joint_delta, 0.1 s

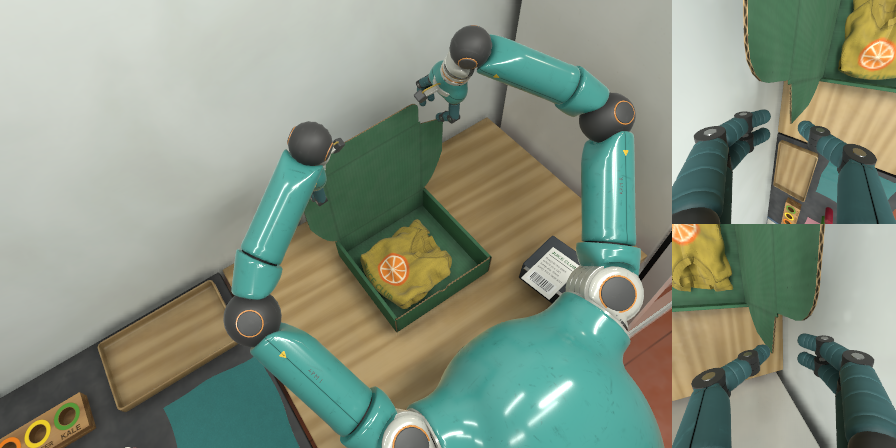R joints 146 71 -76 82 -81 101 -137, 583 -232 356, 41 1 -91, 91 1 41, 30, tips 0 -24 145, 12 23 147, -12 23 147. L joints 144 54 -69 78 -86 104 -121, 582 102 353, 42 0 -91, -91 -4 -42, 30, tips 0 24 145, 12 -23 147, -12 -23 147. Torso joints 365. Base. Camera -66 297 1189, 52 -19 -83, -54 -83 -15

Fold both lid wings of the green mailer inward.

R492502500507495488503501t500499500i500500500m500500500 L493501499506494491490499t500500500i500499500m500500500 B500500500
